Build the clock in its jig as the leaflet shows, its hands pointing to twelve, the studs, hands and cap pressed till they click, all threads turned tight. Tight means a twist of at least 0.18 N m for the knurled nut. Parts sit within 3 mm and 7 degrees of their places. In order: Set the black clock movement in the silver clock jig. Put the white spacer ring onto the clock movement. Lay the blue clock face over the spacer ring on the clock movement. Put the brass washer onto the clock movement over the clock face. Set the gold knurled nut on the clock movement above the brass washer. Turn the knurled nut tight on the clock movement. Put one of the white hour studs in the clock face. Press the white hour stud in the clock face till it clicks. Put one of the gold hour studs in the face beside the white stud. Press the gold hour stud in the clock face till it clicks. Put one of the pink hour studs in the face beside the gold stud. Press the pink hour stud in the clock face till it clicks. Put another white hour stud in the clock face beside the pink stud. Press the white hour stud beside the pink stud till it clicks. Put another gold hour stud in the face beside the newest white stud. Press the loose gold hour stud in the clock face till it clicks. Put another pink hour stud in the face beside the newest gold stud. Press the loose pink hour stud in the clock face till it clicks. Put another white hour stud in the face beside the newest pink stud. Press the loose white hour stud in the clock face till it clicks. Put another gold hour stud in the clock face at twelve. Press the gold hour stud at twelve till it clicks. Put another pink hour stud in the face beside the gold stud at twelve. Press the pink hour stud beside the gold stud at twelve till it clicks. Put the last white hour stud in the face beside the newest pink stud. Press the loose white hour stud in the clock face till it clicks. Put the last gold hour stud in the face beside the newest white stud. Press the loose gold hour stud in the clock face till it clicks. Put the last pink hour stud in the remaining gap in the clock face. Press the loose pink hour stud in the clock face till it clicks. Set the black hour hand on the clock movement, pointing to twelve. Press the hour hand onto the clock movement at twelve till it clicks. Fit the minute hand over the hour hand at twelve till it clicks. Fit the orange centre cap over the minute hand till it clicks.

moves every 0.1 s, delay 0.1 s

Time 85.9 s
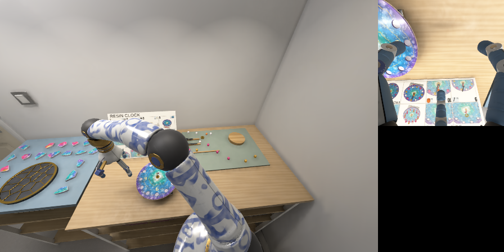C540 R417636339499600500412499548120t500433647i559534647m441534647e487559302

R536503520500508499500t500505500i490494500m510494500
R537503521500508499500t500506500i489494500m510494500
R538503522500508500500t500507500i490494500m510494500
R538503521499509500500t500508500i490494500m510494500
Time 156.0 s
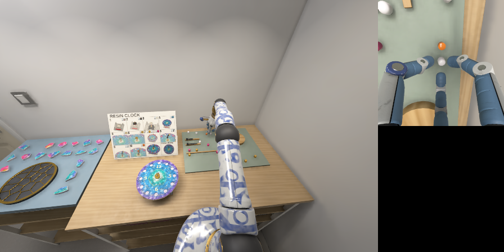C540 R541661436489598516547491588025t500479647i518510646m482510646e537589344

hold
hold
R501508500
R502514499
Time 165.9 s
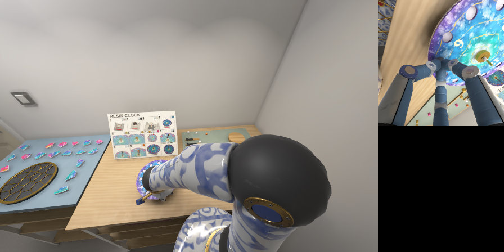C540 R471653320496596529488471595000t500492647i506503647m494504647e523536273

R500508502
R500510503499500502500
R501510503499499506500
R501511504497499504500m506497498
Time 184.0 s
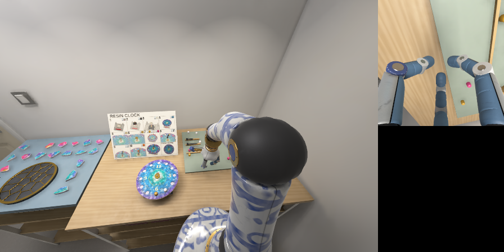C540 R527650356498599510562493578025t500479647i518510647m482510647e526538286

R546514528497516500500e493518544
R546514528497516500500
R546515528497516500500
R546515528497516500500
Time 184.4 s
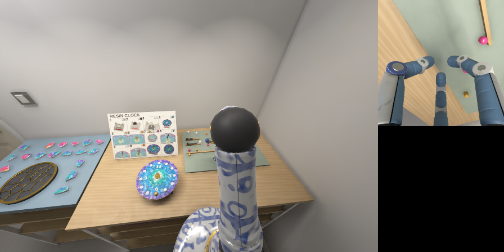C540 R547656368499600504580498560025t500479647i518510647m482510647e522546305

R543514526497515499500
R526509515498509499500
R509503505500503499500
hold
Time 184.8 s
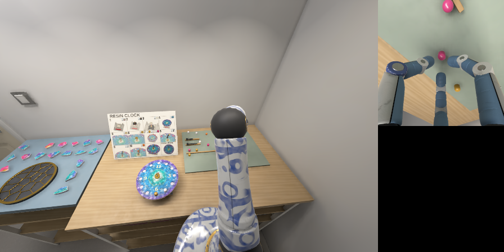C540 R563662378499600499590501544025t500479647i518510647m482510647e526556320

hold
hold
hold
R498507501
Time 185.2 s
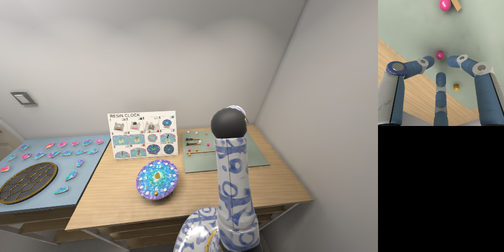C540 R564661378500600500590500543025t500479647i518510647m482510647e526556320

R497514502
R498515501
R499511500
R500508500
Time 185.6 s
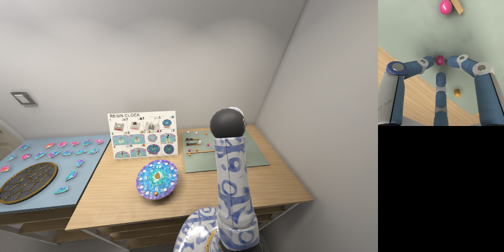C540 R563666378500600500590500543025t500479647i518510647m482510647e526558322

R500507500
R500505500
hold
hold
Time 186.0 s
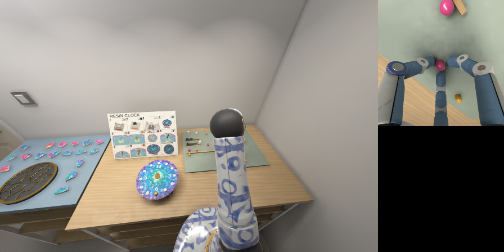C540 R563669379500600500590500543025t500479647i518510647m482510647e526559324

Rt500503500i497498500m503499500
Rt500505500i495497500m504497500
Rt500505500m505497500
Rt500505500i495497500m505497500
Rt500505500i495497500m505497500
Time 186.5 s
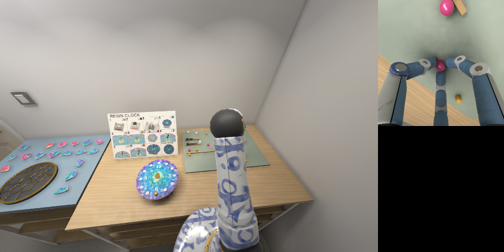C540 R563669379500600500590500543017t500483647i514508647m485508647e526559324

Rt500503500i495497500m501500500
Rt500502499i497498498m504498498
Rt500506497i492495495m509495495
Rt500508495i490494493m512493493
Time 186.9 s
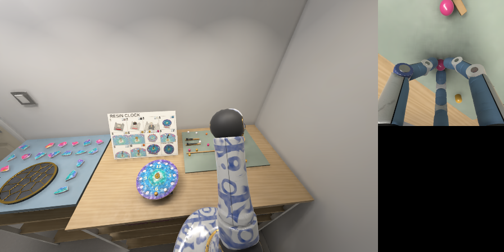C540 R563669379500600500590500543013t500485647i511507648m487508647e526559324

Rt500508496m511494494
hold
Ri491495495m510494495
hold
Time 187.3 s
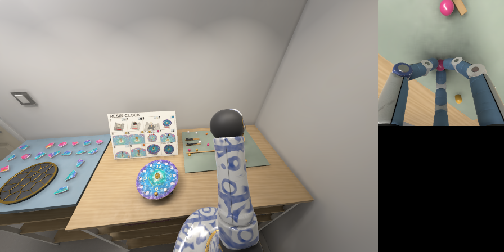C540 R563669379500600500590500543011t500486646i511506646m488507647e526559324

hold
R496486498
R489473494500498500500
R473474486500492500500
R459482479500487500500t500509496i490494494m511493494
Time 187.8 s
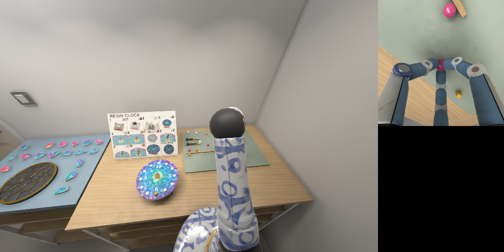C540 R561663377500600500590500544011t500486646i511506646m488507647e525555320

R451487475500484500500t500510495i488493493m512492493
R451489474499484500500t500511495i487492493m514491492
R450490474499484500500
R450490474499484501500
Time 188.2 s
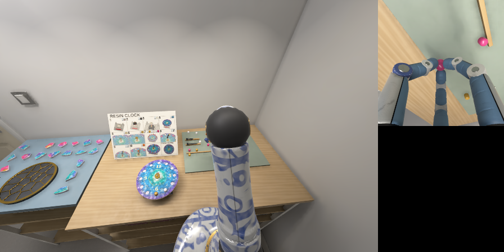C540 R542657367501600501578499562010t500486646i511506646m488507647e520546306

R450489474499484501500i487493492m513492492
R450489475499485500500
R450490475500485500500
R450490474500485501500
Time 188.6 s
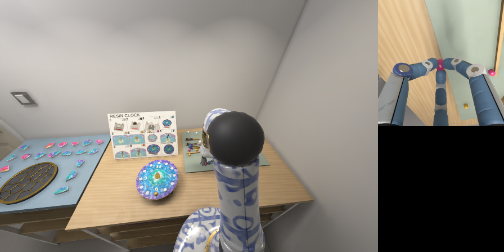C540 R520653356501600500562499579010t500486646i510506646m488507647e519541292

R451490474499485501500
R449490475499484501500
R450490475499484500500
R450490474499484500500
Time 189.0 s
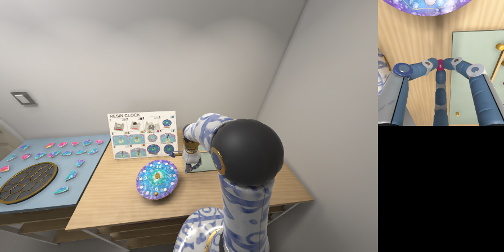C540 R499649345500600501542499591010t500486646i510506646m488507647e520538283

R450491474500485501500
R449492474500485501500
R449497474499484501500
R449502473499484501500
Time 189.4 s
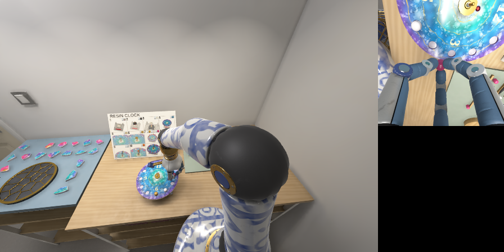C540 R478645334501600501520499598010t500486646i510506646m488507647e518538279

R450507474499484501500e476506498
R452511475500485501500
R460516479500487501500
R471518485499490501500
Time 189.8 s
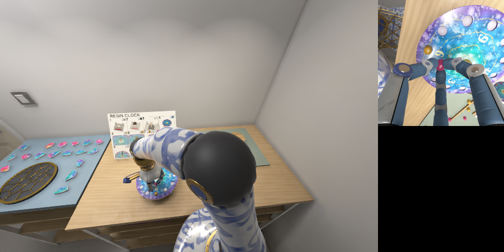C540 R457647323500600500497500600010t500486646i510506646m488506646e508540278

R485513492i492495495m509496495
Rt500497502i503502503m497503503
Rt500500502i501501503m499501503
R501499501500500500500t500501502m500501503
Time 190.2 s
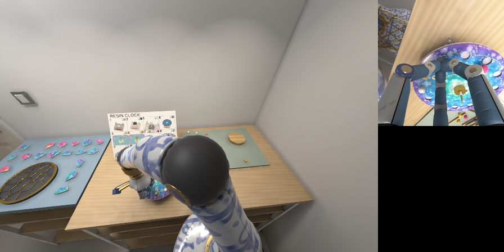C540 R449652318500600500488500599000t500491645i506503644m493503644e502542279

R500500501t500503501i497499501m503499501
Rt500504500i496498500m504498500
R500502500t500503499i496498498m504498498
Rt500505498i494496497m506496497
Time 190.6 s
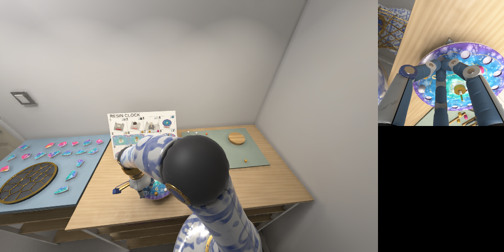C540 R449652319500600500488500599000t500492647i507504647m493504647e502542279

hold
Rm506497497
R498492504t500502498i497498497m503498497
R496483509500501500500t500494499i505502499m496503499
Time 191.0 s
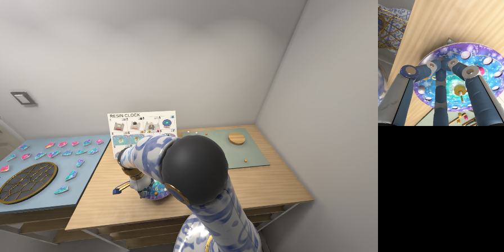C540 R449653319500600500488500599000t500493647i506504647m493504647e501543280

R491483519500503500500t500487500i512506500m489507500
R485490531500505500500t500486500i513507500m488507500
R480498539500506500500
R480503540500507500500i505503500
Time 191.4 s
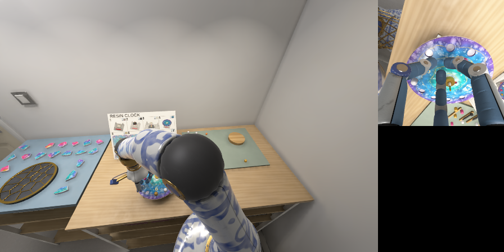C540 R445647326500600500492500600019t500481647i515508647m485509647e499544282

R487503527
R495502512
hold
hold
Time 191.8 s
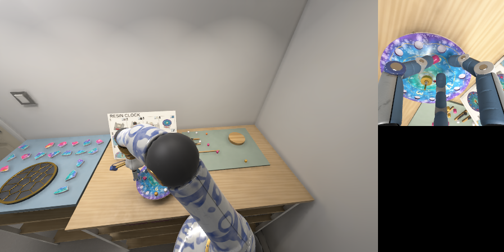C540 R439648338500600499498501600029t500477646i520511647m481511646e492550289

R500508498501504500500
R501515496501506500500
R501514497500504500500
R501509499
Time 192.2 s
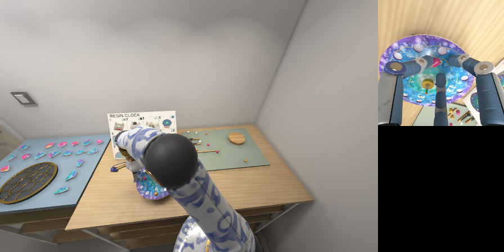C540 R439651337500600500503500600029t500477646i520511647m481511646e491550288

R501507500
R500506500
R500504500
hold
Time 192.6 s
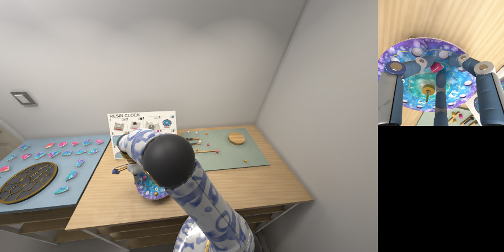C540 R439655337500600500504500600029t500477646i520511647m481511646e490551289

hold
Rt500502500i497499500m502499500
Rt500505500i496498500m504498500
Ri496498500
Rt500505500i496498500m504498500
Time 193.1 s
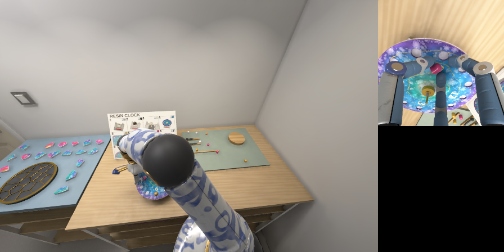C540 R439655337500600500504500600025t500479646i518510647m482510647e490551289

Rt500502499i496498498m503498498
Rt500505498i492496497m508496497
Rt500506497i492495496m508495496
hold
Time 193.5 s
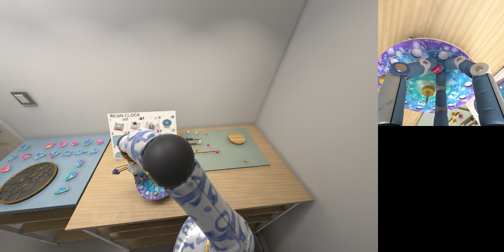C540 R439655337500600500504500600015t500483646i513507645m486509646e490551289

Rm504495498
Rt500505498m504494498
hold
hold
